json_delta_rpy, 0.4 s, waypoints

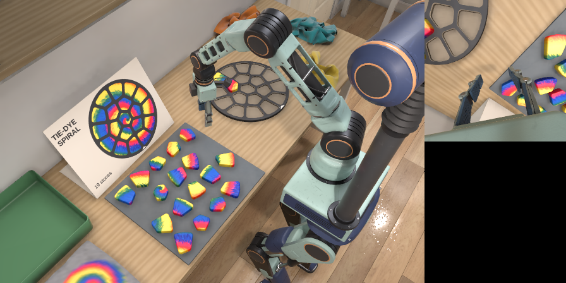R 527 -3 80, 1 -1 -100, -82 57 -1, 72. Base. Camera -95 760 1224, 36 -47 -80, -79 -61 0

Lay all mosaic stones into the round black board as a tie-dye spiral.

{"arm": {"position": {"x": -64.1, "y": 132.6, "z": 0.2}, "rotation": {"roll": 0.4, "pitch": 0.0, "yaw": 8.2}}, "base": {"forward": -0.2, "left": 0.0, "turn_left": 0.0}}
